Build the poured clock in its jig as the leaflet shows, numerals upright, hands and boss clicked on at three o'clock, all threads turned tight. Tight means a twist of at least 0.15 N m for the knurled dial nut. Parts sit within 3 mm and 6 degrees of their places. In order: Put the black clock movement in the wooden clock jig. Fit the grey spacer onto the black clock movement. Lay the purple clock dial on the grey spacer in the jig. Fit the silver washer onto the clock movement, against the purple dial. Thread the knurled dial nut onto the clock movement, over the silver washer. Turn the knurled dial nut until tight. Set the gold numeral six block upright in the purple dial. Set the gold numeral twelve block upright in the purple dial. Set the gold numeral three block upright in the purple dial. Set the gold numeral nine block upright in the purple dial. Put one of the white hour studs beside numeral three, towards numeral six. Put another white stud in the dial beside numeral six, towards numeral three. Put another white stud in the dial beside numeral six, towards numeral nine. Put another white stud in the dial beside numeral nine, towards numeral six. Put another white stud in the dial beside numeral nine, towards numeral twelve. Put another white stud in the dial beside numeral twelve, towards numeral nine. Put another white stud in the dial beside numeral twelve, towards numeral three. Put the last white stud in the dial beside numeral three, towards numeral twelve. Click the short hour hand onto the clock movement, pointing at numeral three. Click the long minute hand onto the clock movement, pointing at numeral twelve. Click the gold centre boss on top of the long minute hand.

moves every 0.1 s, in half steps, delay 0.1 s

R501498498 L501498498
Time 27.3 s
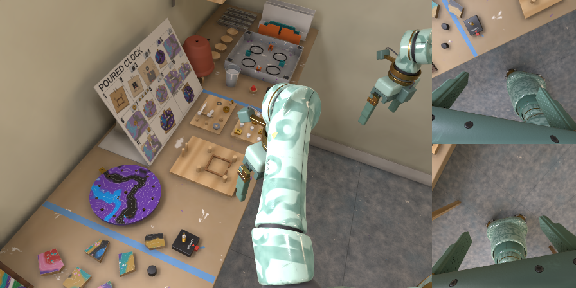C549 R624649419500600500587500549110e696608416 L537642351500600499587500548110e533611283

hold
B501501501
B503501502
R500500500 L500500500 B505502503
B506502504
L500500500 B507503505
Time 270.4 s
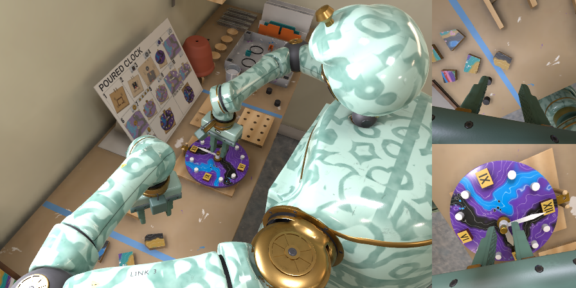C549 R518693416500600500414500552025e572636465 L480677351500600500592500538050e455614283

R504440506500502500540
R509428515500502500540
R515424526500500500540
R523432538498500499535
R531446552
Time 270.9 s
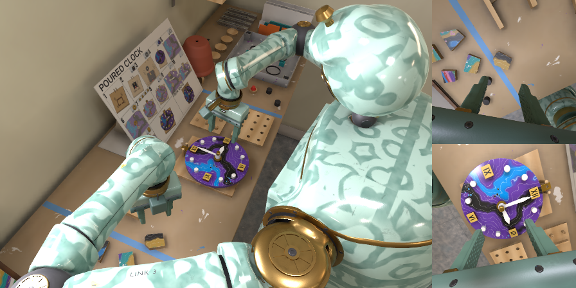C549 R520675420499600500415499552082e573624469 L480677351500600500592500538050e455614283

R530470549501500498500
R521492537
R513502521
hold
hold
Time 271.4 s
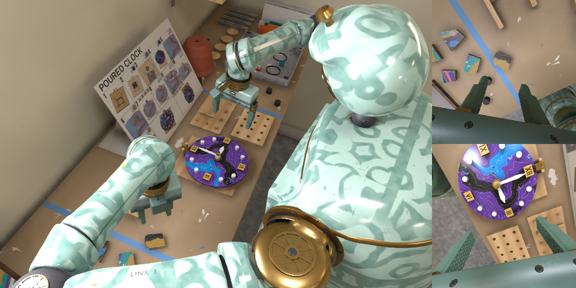C549 R526670430500600500415500552100e585619473 L480677351500600500592500538050e455614283

hold
hold
hold
hold
hold
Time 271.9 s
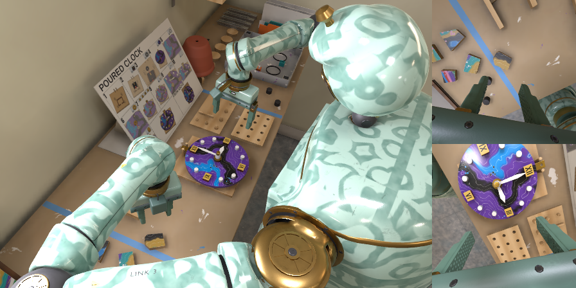C549 R526670430500600500415500552100e585619473 L480677351500600500592500538050e455614283

hold
hold
hold
hold
hold
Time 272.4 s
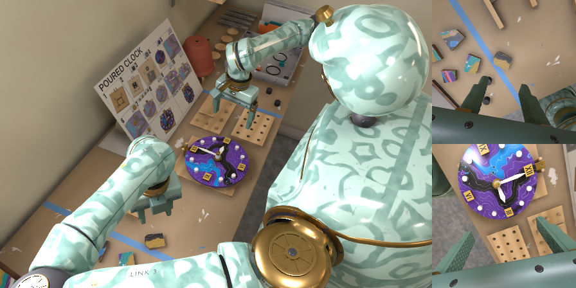C549 R526670430500600501415500552100e585619473 L480677351500600500592500538050e455614283

done
